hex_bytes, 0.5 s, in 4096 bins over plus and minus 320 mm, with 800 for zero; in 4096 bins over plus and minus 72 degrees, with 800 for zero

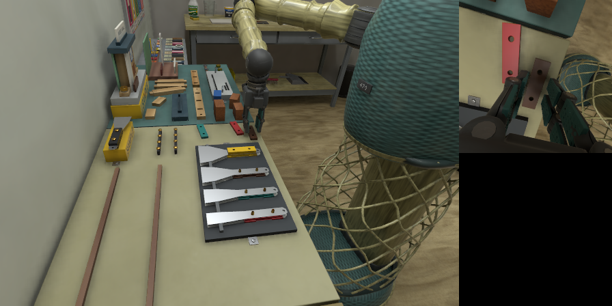R 106 487 850, 0 100 0, 99 0 14, 33. Base. Camera 523, 2 59 81, 100 -4 0

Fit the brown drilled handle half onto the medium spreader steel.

7FF801856800800800D88800800800
